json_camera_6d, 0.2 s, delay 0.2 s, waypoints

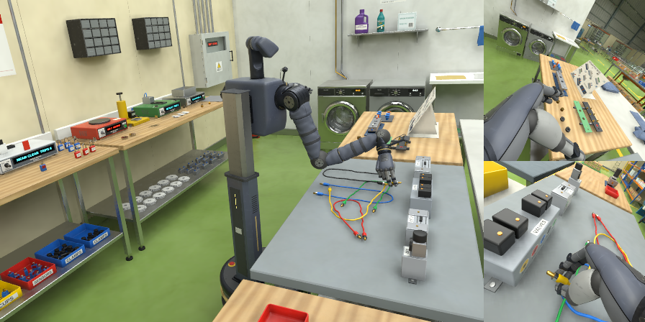R 684 99 1730, 32 93 20, -43 33 -84, 9, tips 15 34 124, 24 58 125, 5 59 125, -10 43 56, -22 42 51. L 394 -405 2266, 87 46 -17, -36 35 -87, 96, tips 15 12 123, 21 -106 124, 4 -106 125, -13 -107 122, -28 -104 102. Base. Camera 778, -8 -94 -33
{"right": {"position": [0.684, 0.099, 1.730], "rotation": [0.841, -0.183, -0.508, -0.434, 0.331, -0.838], "gripper": 0.009, "thumb": [0.015, 0.034, 0.124], "index": [0.024, 0.058, 0.125], "middle": [0.005, 0.059, 0.125], "ring": [-0.010, 0.043, 0.056], "little": [-0.022, 0.042, 0.051]}, "left": {"position": [0.394, -0.405, 2.266], "rotation": [0.337, -0.815, -0.471, -0.356, 0.353, -0.865], "gripper": 0.096, "thumb": [0.015, 0.012, 0.123], "index": [0.021, -0.106, 0.124], "middle": [0.004, -0.106, 0.125], "ring": [-0.013, -0.107, 0.122], "little": [-0.028, -0.104, 0.102]}, "base": [0.000, 0.000, 0.000]}

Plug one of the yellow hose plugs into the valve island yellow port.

{"right": {"position": [0.708, 0.109, 1.722], "rotation": [0.878, 0.022, -0.478, -0.457, 0.333, -0.825], "gripper": 0.000, "thumb": [0.018, 0.062, 0.112], "index": [0.022, 0.044, 0.120], "middle": [0.005, 0.047, 0.119], "ring": [-0.010, 0.043, 0.056], "little": [-0.021, 0.041, 0.052]}, "left": {"position": [0.394, -0.405, 2.266], "rotation": [0.337, -0.815, -0.471, -0.356, 0.352, -0.865], "gripper": 0.096, "thumb": [0.015, 0.012, 0.123], "index": [0.021, -0.106, 0.124], "middle": [0.004, -0.106, 0.125], "ring": [-0.013, -0.107, 0.122], "little": [-0.028, -0.104, 0.102]}, "base": [0.000, 0.000, -0.001]}
